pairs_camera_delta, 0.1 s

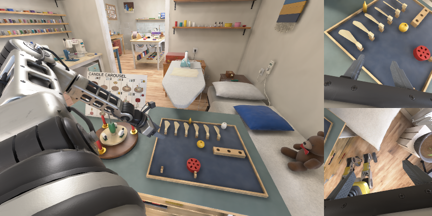R 405 163 -91, 0 83 56, 64 43 -63, 110. L -11 117 621, 62 49 62, 37 51 -77, 61. Base. Head 50 34. Camera 539, 0 -83 -56

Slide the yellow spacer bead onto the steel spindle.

R: position x=+0 y=+0 z=+0 | L: position x=+45 y=+6 z=+2 rotation rx=-0.4 ry=-4.7 rz=-1.2 | base forward=+0 left=+0 turn_left=+0.0
